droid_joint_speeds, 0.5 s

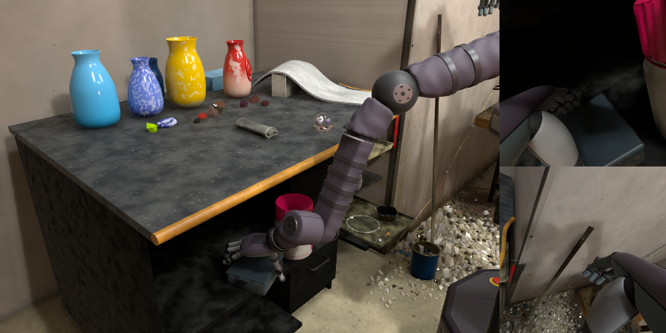R joints -28 26 9 88 130 -54 -125, 559 73 1078, 0 0 -100, 100 0 0, 114, tips 15 -24 137, 21 109 141, 4 109 141, -13 110 136, -28 111 118. L joints 96 80 -10 59 -61 -42 46, 19 855 478, 21 8 -97, -42 -89 -17, 114, tips 15 33 133, 21 -118 136, 4 -117 136, -12 -118 131, -29 -119 113. Torso joints 479. Camera -882 823 1182, 91 4 -41, 3 -100 -3

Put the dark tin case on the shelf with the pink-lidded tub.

[0.00, 0.00, 0.00, 0.00, 0.00, 0.00, 0.00, 0.00, 0.000, 0.000, 0.000, 0.000, 0.000, 0.000, 0.000, 0.000, 0.000, 0.000, 0.000, 0.000, 0.000, 0.000, 0.000, 0.04, 0.13, 0.14, -0.24, 0.20, -0.19, -0.22, 0.00, 0.000, 0.000, 0.000, 0.000, 0.000, 0.000, 0.000, 0.000, 0.000, 0.000, 0.000, 0.000, 0.000, 0.000, 0.000, 0.000]
